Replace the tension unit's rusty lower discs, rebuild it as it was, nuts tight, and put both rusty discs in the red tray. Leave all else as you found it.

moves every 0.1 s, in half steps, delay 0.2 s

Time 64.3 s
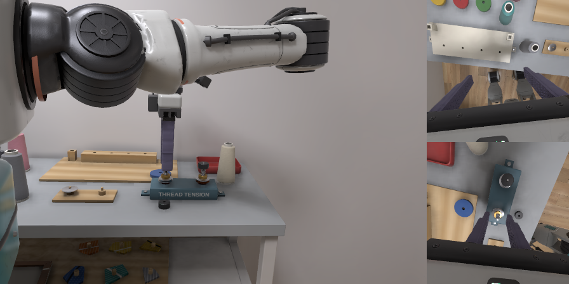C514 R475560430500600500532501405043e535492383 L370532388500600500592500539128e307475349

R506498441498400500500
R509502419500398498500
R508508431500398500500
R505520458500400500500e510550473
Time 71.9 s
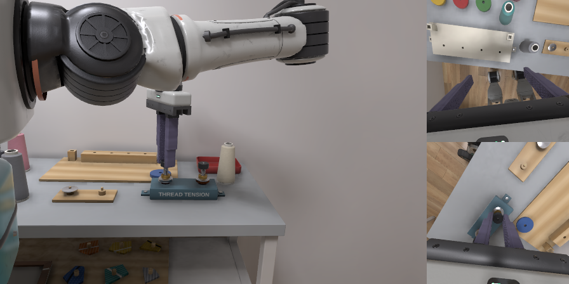C514 R475563430500600500458500591025e534489383 L370533388500600500592500539128e307475349

R500502500500596500500e500500500
R500500500500516500500
R500498500500428500500
R500498500500390500500
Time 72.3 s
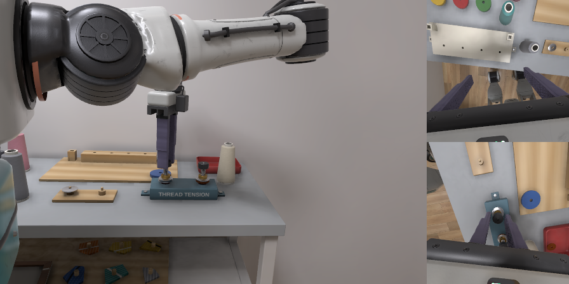C514 R475563430500600500526500597035e534489383 L370533388500600500592500539128e307475349

R500498500500382500500e500508502
R500498500500382500500
R500500500500382500500
R500500502500382500500
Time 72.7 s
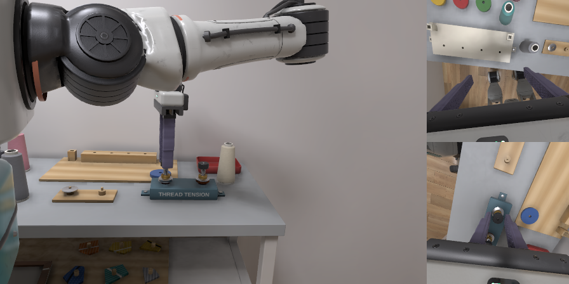C514 R475562430500600500448500586035e534490383 L370532388500600500592500539128e307475349

R500500502500382500500
R500500500500382500500
R500500500500382500500e502510500
R500500500500384502500
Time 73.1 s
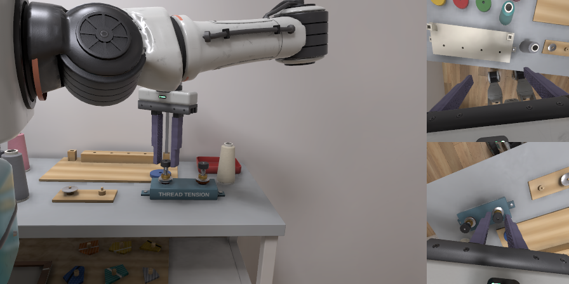C514 R475562430500600500403500524035e534489383 L370532388500600500592500539128e307475349

R500500500500384502500
R500500500500382500500
R500500500500382500500
R500500500500382500500
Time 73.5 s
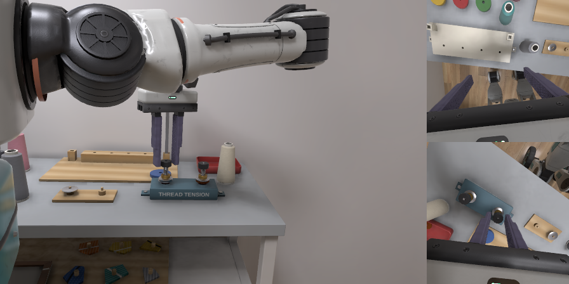C514 R475562430499600500420500439035e534491383 L370532388500600500592500539128e307475349

R500500500500382500500
R500500500500382500500e500508502
R500500500500384500500
R500502500500384500500
